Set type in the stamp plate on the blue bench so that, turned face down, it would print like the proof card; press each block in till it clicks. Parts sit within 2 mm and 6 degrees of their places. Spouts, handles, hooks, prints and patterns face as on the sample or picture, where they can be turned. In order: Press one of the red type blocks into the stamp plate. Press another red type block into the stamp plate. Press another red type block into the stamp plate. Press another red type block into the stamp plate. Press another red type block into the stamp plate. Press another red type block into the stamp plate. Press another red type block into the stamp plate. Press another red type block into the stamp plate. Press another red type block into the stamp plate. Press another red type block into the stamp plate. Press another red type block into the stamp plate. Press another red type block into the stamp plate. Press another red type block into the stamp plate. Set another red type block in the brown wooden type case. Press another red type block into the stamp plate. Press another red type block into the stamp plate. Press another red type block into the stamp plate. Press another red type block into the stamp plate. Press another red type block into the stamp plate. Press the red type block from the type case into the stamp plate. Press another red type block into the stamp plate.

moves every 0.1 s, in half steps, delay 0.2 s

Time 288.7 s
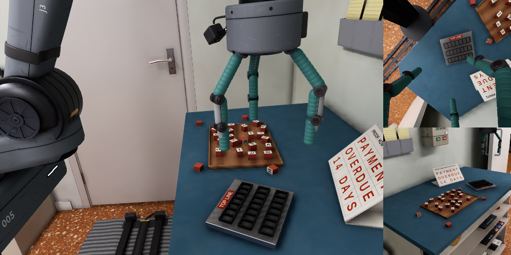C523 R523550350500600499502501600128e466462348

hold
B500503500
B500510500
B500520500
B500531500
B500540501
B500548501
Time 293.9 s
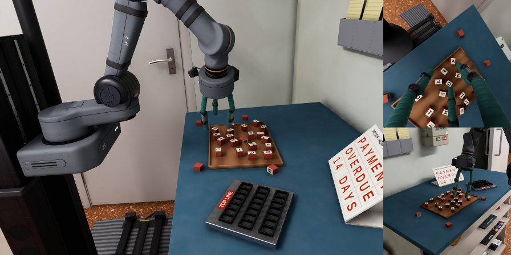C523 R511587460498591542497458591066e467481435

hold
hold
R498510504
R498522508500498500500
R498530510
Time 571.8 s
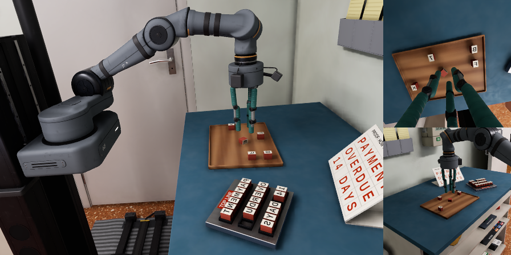C523 R534590450500600499547500412034e476515458

hold
R494512496500498500500
R490524494
R492530496
R496532498
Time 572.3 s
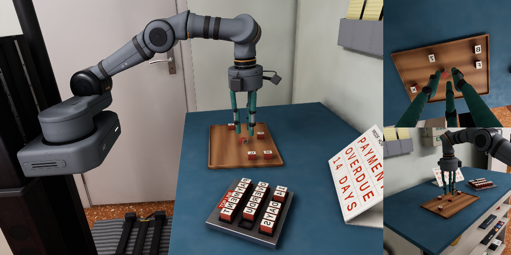C523 R533593450500600500547500412034e475516458

R500526500
R500518500500498500500
R500514498
R498512498500500502500
R498512496
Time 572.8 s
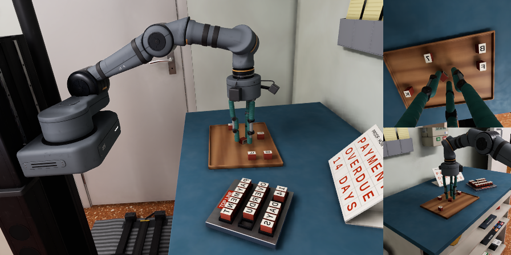C523 R532599450501600500548500412033e474519458

hold
hold
R500490502
R500476502e500494504
R500468500e500490500
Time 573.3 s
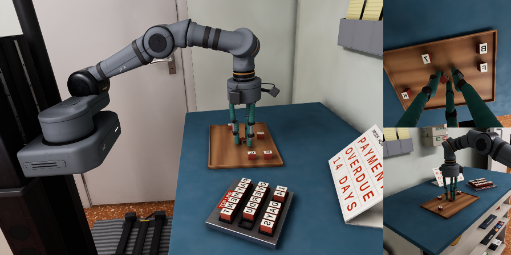C523 R532601449500600501548501412034e474520458

R500466498e500484498
R500470500
R500478500
hold
R500498500
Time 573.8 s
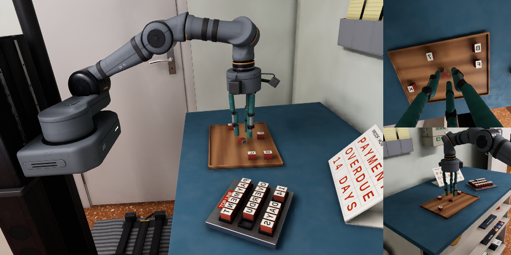C523 R532593449500600500548500412034e474516458

R500500500
hold
R500502500
R500512500
R500524500
R500532500500498500500
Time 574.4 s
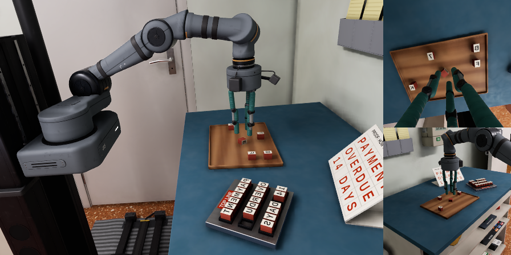C523 R532592449500600500548500412034e474516458

R500534498
R500526500
R500518500
R500510500
hold
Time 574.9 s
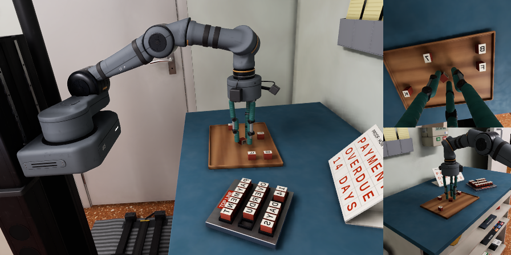C523 R532599449500600500549500413034e474520458

hold
hold
R500500500500500500466
R500502500
hold
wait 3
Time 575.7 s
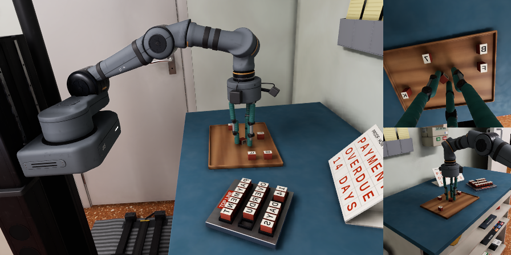C523 R532601449500600500549500413034e474520458

hold
hold
hold
hold
R500484500
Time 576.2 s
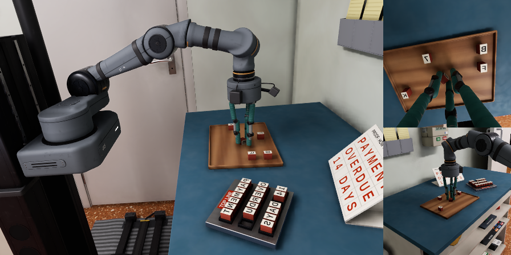C523 R532600449500600500549500413026e474520458

R500468498
R502454492494502500500
R504450480486506502500
R511460454468514501500
R515478430452522499500
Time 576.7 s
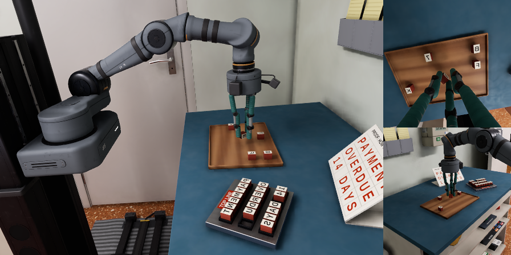C523 R532593448500600497548497412025e474517458

R519496414440526495500e521532532
R522506404434526491500e523550532
R522510400430526487500e521566532
R524510400428524485500
R522512400428522483500
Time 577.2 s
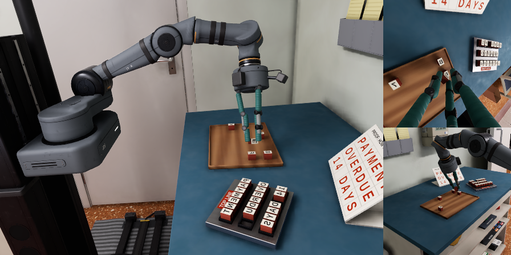C523 R537589427498587451527453416025e479521464

R522516402430518479500e526616510
R521520416442512481500
R515524434456508485500
R509534458474504490500
R502542480488500496500
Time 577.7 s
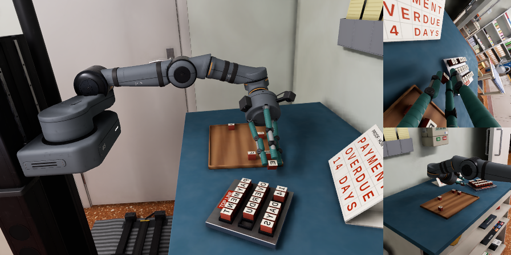C523 R543593402497545411503411455025e487546468

R500530494e494562498
R500518500
hold
hold
hold
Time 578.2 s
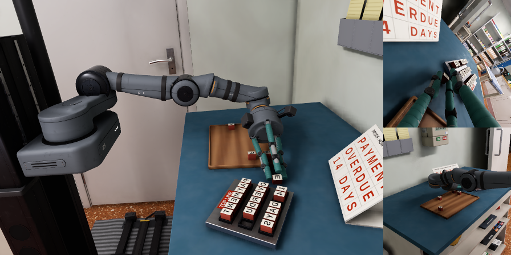C523 R544600398498537407499407463025e488561466

R498508500502500500512
hold
hold
hold
hold
hold
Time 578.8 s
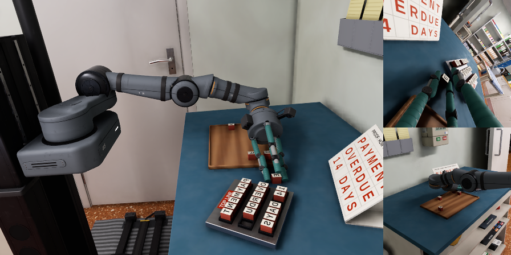C523 R544601398498537407499407463037e487561466

R502500500502500500500
R500498500510500500500
R500498498522500500500
R500496498536502499500
R500496498548502499500
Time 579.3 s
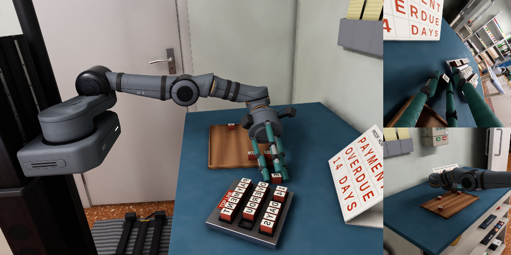C523 R544600398498541409499409459038e487560466

R500496496556500497500
R500496496558500497500
R502496496556500497500
R502500498548498499500
R500500498534500499500
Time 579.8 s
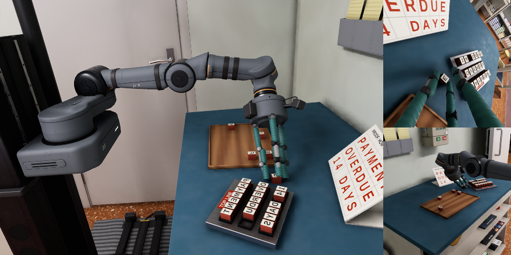C523 R543599397498576435498435424037e487544455

R500500500520500498500
hold
R500500500502500500500
hold
hold
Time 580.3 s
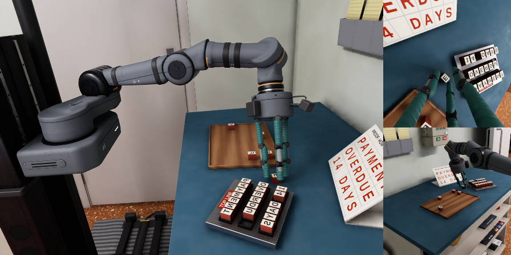C523 R544599397499591458498458409037e488537444

R500502500500500500462
R500504498
hold
hold
hold
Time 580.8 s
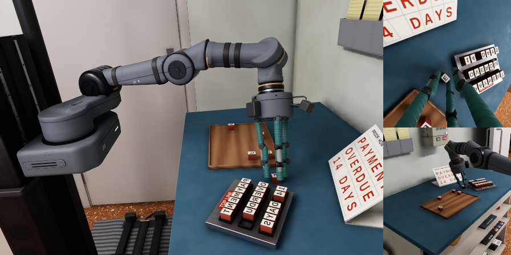C523 R544600397499591458498458409031e488537444

hold
hold
hold
hold
R500484500
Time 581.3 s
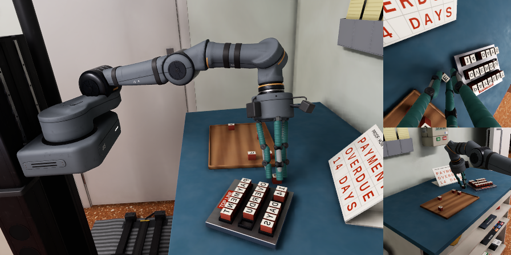C523 R544600396499591458498458409026e488537444

R498468500
R494452492500504500500
R486444480500508500500
R469452453502518500500
R451466429502526500500
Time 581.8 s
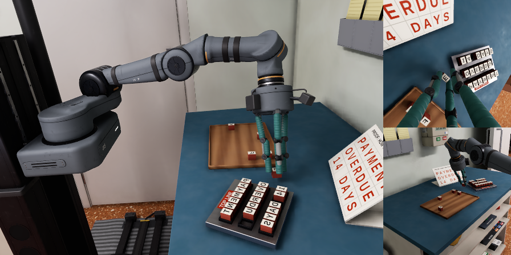C523 R543593396499591458497458409025e488533444

R440476407502532500500
R434482399502534502500
R432488397500536502500
R436492403498534500500
R447506421498526500500
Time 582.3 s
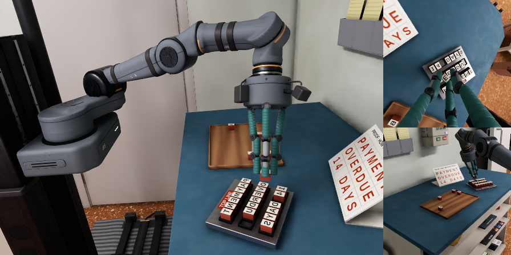C523 R530584376489591461475459412025e486526431

R461520445498520502500
R479530470
R492530488498504500500
R498518498
R500506500
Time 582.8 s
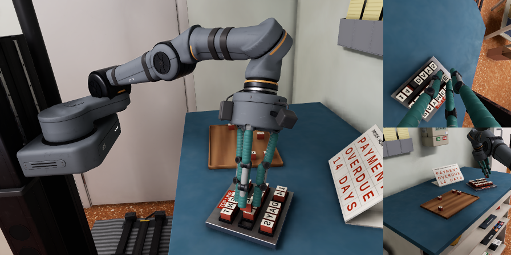C523 R517587357479591464457458420025e485528418

hold
hold
hold
R500508502
R500516502500502500500
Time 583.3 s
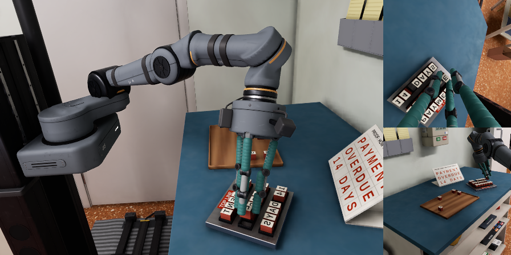C523 R517590357480591463456458421025e485530418

R500520500
R500520500
R500518500e502520500
R502512500
hold
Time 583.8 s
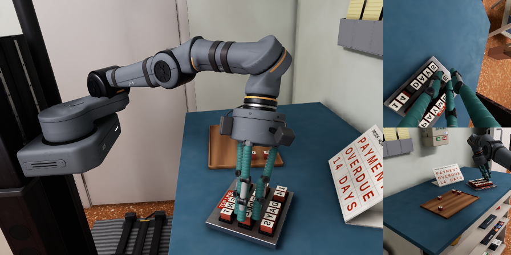C523 R517594357479591463455458421025e485533418

R500502500
hold
hold
R500510498
R498518498
R498520496
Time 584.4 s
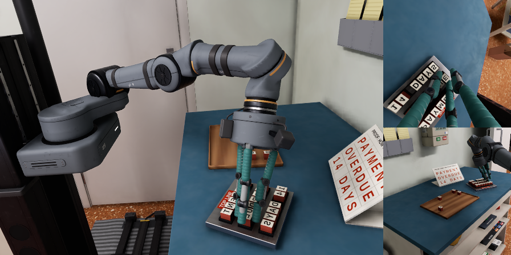C523 R517595357479591463455458421025e485535418

R498526496
hold
R498526496
hold
hold
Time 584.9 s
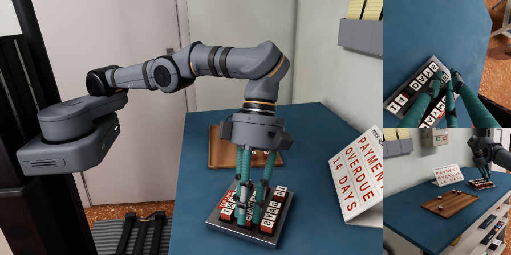C523 R517596357480591463455458421025e485536418

R498516496
R500508498
R500502498
R500498498
R500496498
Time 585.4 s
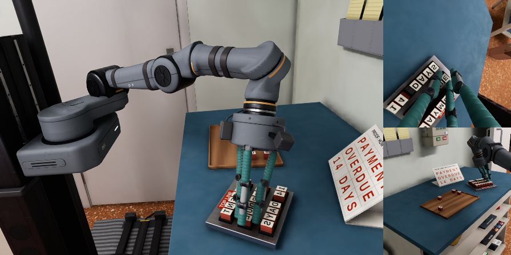C523 R517596357479591463455458421025e485535418

hold
hold
R500496498500500500510
R500496498500500500508
hold
hold
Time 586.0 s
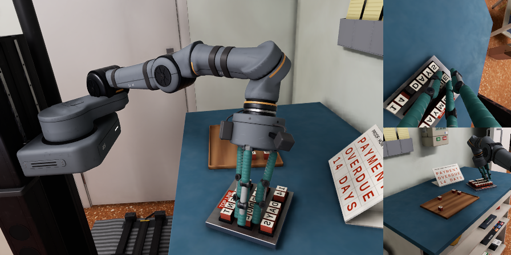C523 R517596357480591463455458421028e485535418

R500500502
R500488502
R500470500502498500500
R502452498516492496500
R502440498532482491500
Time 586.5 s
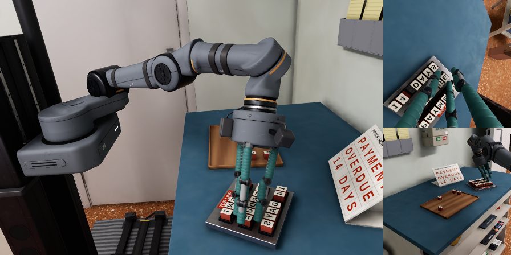C523 R517594357479591463455458421034e485534418

R502428498544474483500
R504422502550468477500
R504434502540474481500
R502456500524486488500
R504478502510494494500
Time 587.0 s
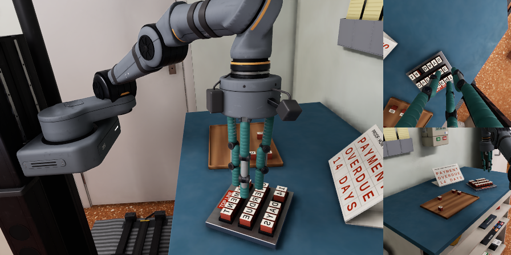C523 R518575357496600493471492405033e481517405

hold
hold
hold
hold
hold
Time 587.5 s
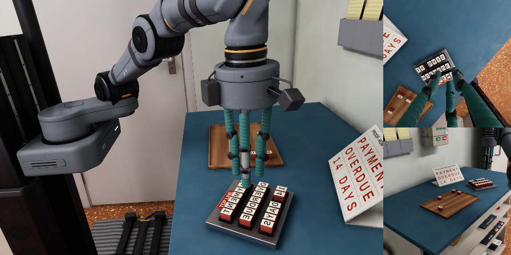C523 R518571357500600500475500403034e480512399

hold
hold
hold
hold
hold
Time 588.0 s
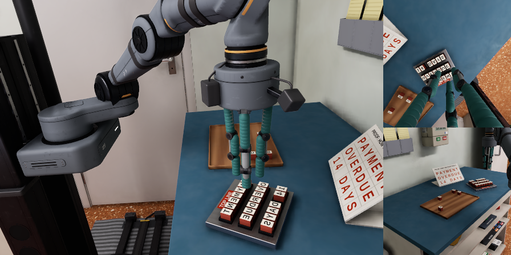C523 R518571357500600500475500403034e480512399

hold
hold
hold
hold
hold
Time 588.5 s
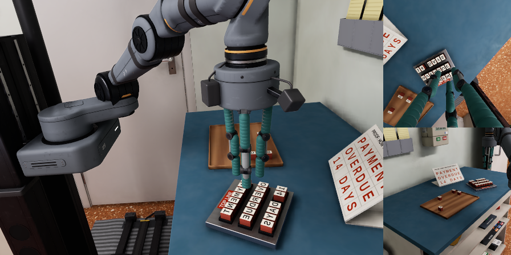C523 R518571357500600500475500403034e480512399

done
